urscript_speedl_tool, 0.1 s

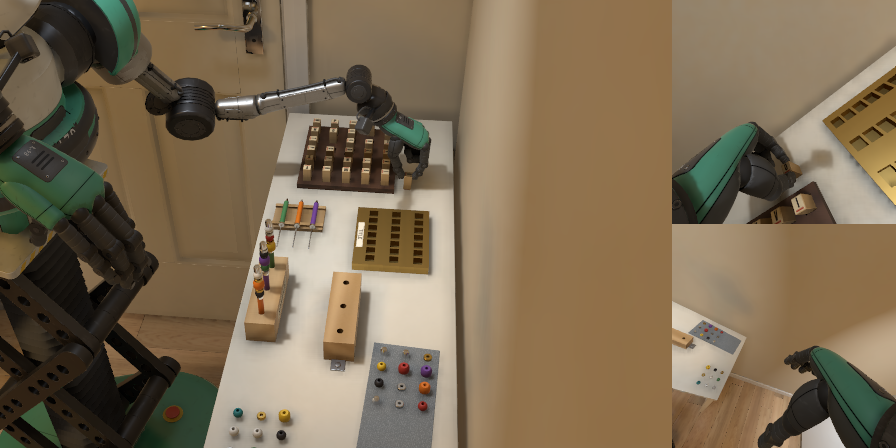R -255 557 591, -1 100 0, 95 1 -31, 96, tips 15 -12 123, 21 106 124, 4 106 125, -13 107 122, -28 104 102. L 143 997 1278, 0 100 0, -99 0 12, 3, tips 15 -34 124, 16 -60 125, 7 -43 72, -10 -41 63, -21 -39 57. Base. Camera 1036, 0 66 75, 100 0 0

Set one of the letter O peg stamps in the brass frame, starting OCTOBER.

speedl(in_tool([0.000, 0.000, 0.000, 0.00, 0.00, 0.00]), a=5) # right
rq_move(0) # right
set_thumb([0.000, 0.000, 0.000]) # right
set_index([0.000, 0.000, 0.000]) # right
set_middle([0.000, 0.000, 0.000]) # right
set_ring([0.000, 0.000, 0.000]) # right
set_little([0.000, 0.000, 0.000]) # right
speedl(in_tool([0.000, -0.002, -0.025, 0.00, 0.00, 0.00]), a=5) # left
rq_move(255) # left
set_thumb([-0.006, -0.009, -0.006]) # left
set_index([0.000, 0.000, 0.000]) # left
set_middle([0.000, 0.000, -0.012]) # left
set_ring([0.000, 0.000, -0.022]) # left
set_little([0.000, -0.010, -0.013]) # left
set_base([0.000, 0.000, 0.00])
